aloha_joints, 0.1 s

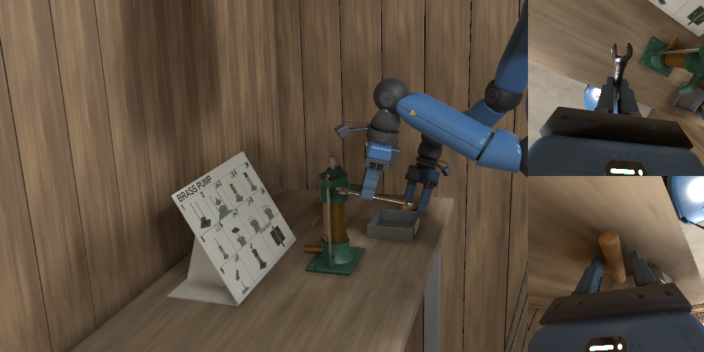R joints 40 20 46 24 -70 -105, 456 -423 807, 21 31 -93, -82 57 0, 51. L joints -3 -2 120 0 -103 -162, 458 194 1045, 25 -2 -97, 24 -97 8, 13. Torso joints 845. Base. Camera 126 1576 1497, 37 -89 -27, -93 -37 -6
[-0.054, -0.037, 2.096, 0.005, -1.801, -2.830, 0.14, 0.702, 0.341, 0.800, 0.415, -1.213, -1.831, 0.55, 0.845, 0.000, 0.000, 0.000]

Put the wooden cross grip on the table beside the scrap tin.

[-0.139, -0.001, 2.064, -0.016, -1.833, -2.816, 0.00, 0.702, 0.305, 0.917, 0.405, -1.289, -1.797, 0.55, 0.845, 0.000, 0.000, 0.000]
